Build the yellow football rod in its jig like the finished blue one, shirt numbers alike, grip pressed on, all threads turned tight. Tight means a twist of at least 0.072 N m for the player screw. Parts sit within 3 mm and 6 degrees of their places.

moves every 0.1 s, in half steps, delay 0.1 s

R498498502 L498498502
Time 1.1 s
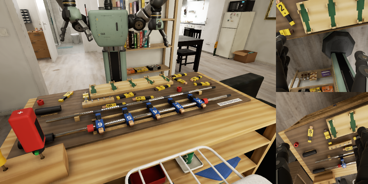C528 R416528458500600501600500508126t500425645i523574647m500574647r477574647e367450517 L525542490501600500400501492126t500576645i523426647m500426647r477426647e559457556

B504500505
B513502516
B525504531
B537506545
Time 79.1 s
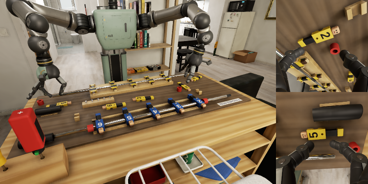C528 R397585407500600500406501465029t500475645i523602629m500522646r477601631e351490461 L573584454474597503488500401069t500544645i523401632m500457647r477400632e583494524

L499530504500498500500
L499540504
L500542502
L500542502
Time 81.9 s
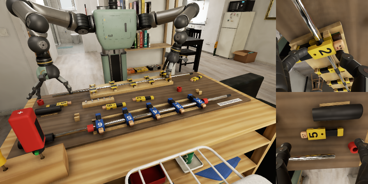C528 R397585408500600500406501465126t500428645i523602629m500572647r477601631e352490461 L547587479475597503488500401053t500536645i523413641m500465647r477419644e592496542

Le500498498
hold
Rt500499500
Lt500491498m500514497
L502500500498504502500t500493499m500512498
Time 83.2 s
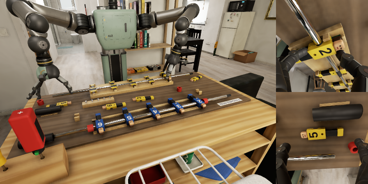C528 R397585408500600500406501465126t500427645i523602629m500572647r477601631e352490461 L547590479473596504485500401054t500536645i523413641m500465647r477418643e592497542

Li500501501r500497499
Li500501500m500507499r500498499
hold
Lt500496499m500505499
Lt500499500i500499500m500502500
R500498502500498500500 Lt500501500m500499500
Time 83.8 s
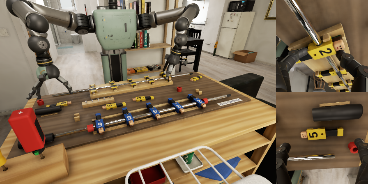C528 R397585408500600500406501465126t500427645i523602629m500572647r477601631e352490461 L547590479473596504485500401054t500537645i523415641m500465646r477415642e592498541

hold
Lt500501500m500499500
Lt500502500m500499500
Lt500504500m500497500
Lt500507500i500494496m500494500r500495497
L500494502t500509500i500489493m500491500r500489493
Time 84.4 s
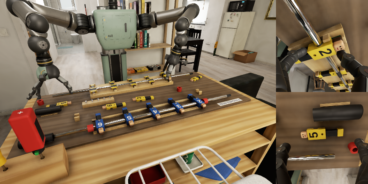C528 R397585407500600501407501464126t500427645i523602629m500572647r477601631e352490461 L547590479473596504485500401059t500539645i523414641m500463646r477415642e592498542

L500474502t500511500i500488491m500489500r500487491
L495454497498504498500t500512500i500490492m500489500r500489492
L474454469497520497500t500512500i500496496m500488500r500493494
L451466437498540492500t500512500i500498498m500488500r500496496
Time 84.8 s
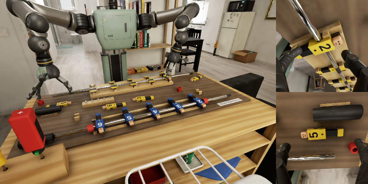C528 R398585407500600501407501464126t500427645i523602629m500572647r477601631e352490461 L547585479474596503484499401081t500550645i523404635m500451647r477402633e592496542

L435482412497552488500t500512500m500488500r500498498e422460372
L427494404495558487500t500513500i500497497m500489500r500497498e405464372
L425498404493560487500t500513500i500495496m500489500r500498498e395474380
L428500408491560490500m500492500r500497497e390482396
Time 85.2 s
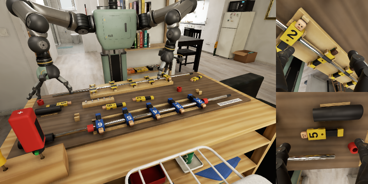C528 R397585407500600501407501464126t500427645i523602629m500572647r477601631e352490461 L535581461483598509450500413109t500564645i523406636m500436647r477400632e577488519

L430500409490560492500
L430500407488560492500i500496497
L432500409486558493500i500496496
L435500414487556495500
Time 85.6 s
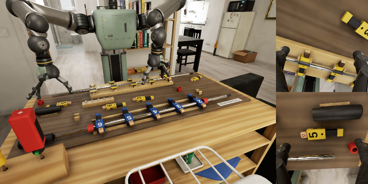C528 R397585407500600500407501464126t500427645i523602629m500572647r477601631e352490461 L520581441494600508417500444126t500572645i523401632m500428647r477398629e553484499

L447502430489546496500
L459506446489536498500
L476512466494522499500
L491516486496510499500
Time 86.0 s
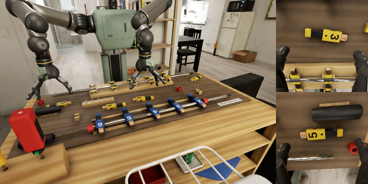C528 R397585407501600501407501464126t500427645i523602629m500572647r477601631e352490461 L508582424499600501403500476126t500573645i523398629m500428647r477398629e534486491

L498510498
L500502502
hold
hold
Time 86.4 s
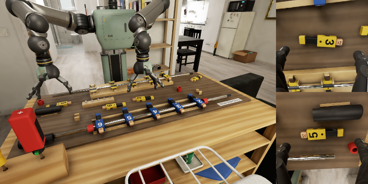C528 R397585407501600500407501464126t500427645i523602629m500572647r477601631e352490461 L507584421500600500402500481126t500573645i523398629m500428647r477398629e532487489

hold
hold
L503498503
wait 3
R501514506498500500500 L503514505
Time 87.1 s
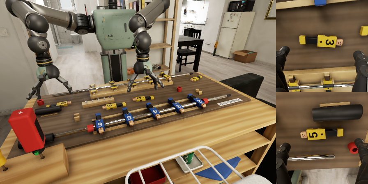C528 R397585407501600501407501464126t500427645i523602629m500572647r477601631e352490461 L507584421500600499402500481126t500573645i523398629m500428647r477398629e532487489

R502530508 L506530507502498500500
R500540508 L504542507
R501542504e504526489 L501542504
R500540502e506526488 L501538504
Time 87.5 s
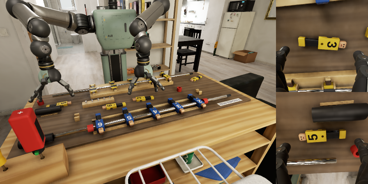C528 R397591408500600500407500464126t500427645i523602629m500572647r477601631e351493460 L507590422500600501402500480126t500573645i523398629m500428647r477398629e532491488

R500532502e506520490 L501532504
R501522504e505516493 L501524504
R501514504e505516493 L501514504
L501506504
